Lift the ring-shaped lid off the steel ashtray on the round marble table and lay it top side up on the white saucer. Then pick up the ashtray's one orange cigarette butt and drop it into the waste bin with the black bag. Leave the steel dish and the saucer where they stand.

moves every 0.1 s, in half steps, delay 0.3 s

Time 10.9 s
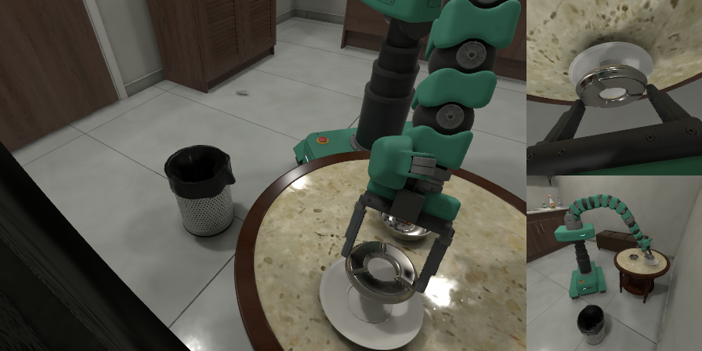C542 R537607306469581451584500446095e567503371

hold
hold
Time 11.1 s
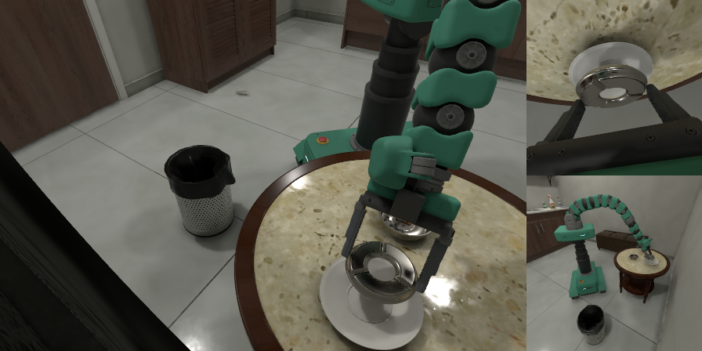C542 R537607306469581451584500446095e567503371

R493512487
R484526475
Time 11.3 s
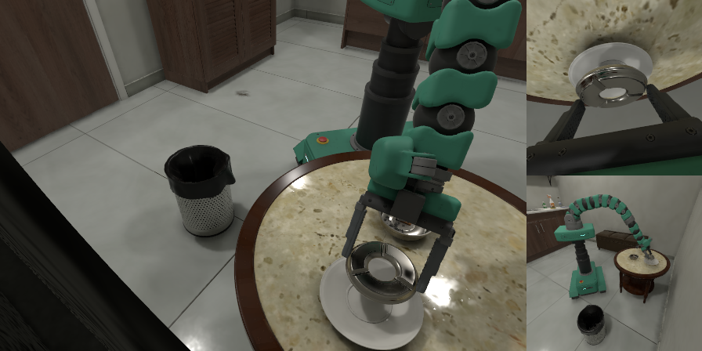C542 R537607306469581451584500446095e567503371

R482534475
R489534483
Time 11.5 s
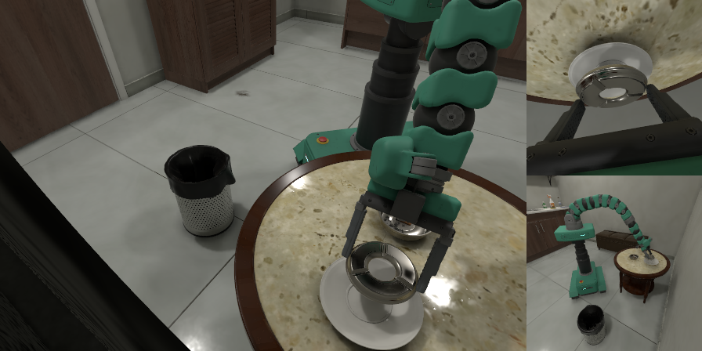C542 R537608306469581451584500446095e567503371

R493530487
R497518492
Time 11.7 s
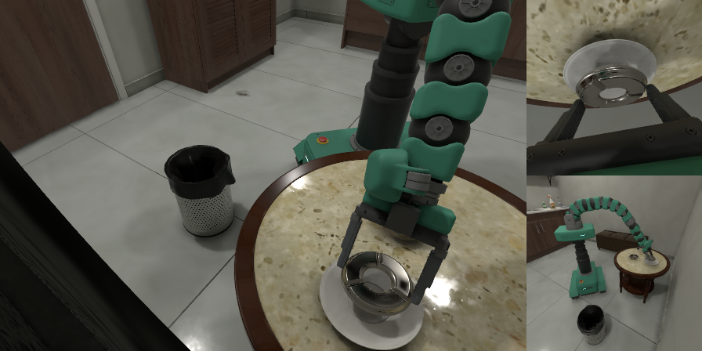C542 R535612303469581451584500446095e566510370

R500512500
R498504502500500500511
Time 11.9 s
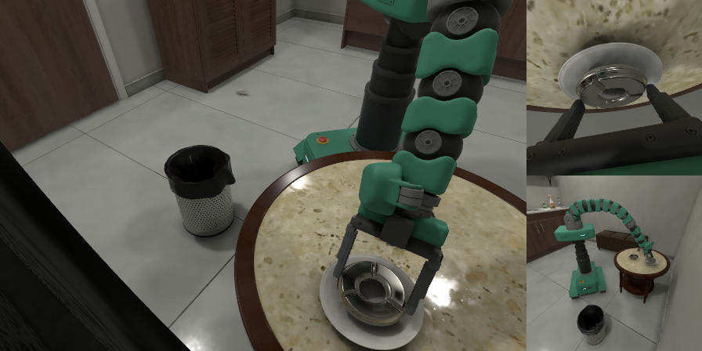C542 R534615301469581451584500446095e565512370

hold
hold
